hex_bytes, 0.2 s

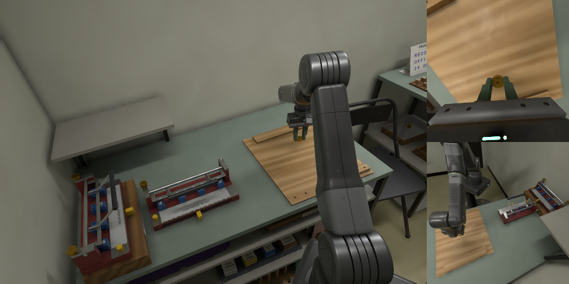R 297 759 917, 0 100 0, -100 0 -7, 25. Base. Camera 851, -6 63 77, 99 10 0

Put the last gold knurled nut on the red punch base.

889A3478880C7F34A3FFF800800800
